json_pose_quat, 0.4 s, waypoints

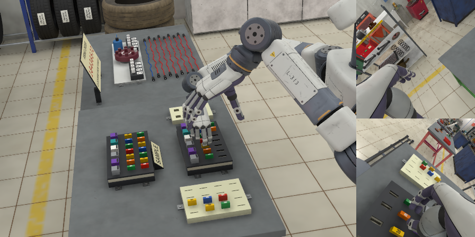R 504 -275 944, 0 2 -100, -12 99 2, 16, tips 15 31 125, 24 62 125, 7 62 125, -10 40 65, -21 39 60. L 501 304 1366, 0 0 -100, -100 0 0, 96, tips 15 12 123, 21 -106 124, 4 -106 125, -13 -107 122, -28 -104 102. Base. Camera 563 1287 1922, 2 -87 -49, -100 2 -8
{"right": {"position": [0.504, -0.275, 0.944], "rotation": [0.001, 0.062, -0.998, -0.008], "gripper": 0.016, "thumb": [0.015, 0.031, 0.125], "index": [0.024, 0.062, 0.125], "middle": [0.007, 0.062, 0.125], "ring": [-0.010, 0.040, 0.065], "little": [-0.021, 0.039, 0.060]}, "left": {"position": [0.501, 0.304, 1.366], "rotation": [0.000, 0.707, -0.707, 0.000], "gripper": 0.096, "thumb": [0.015, 0.012, 0.123], "index": [0.021, -0.106, 0.124], "middle": [0.004, -0.106, 0.125], "ring": [-0.013, -0.107, 0.122], "little": [-0.028, -0.104, 0.102]}, "base": [0.000, 0.000, 0.000]}

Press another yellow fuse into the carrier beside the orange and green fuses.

{"right": {"position": [0.540, -0.125, 0.944], "rotation": [0.000, 0.060, -0.998, -0.004], "index": [0.025, 0.063, 0.125], "ring": [-0.010, 0.040, 0.066]}, "left": {"position": [0.501, 0.303, 1.366]}}
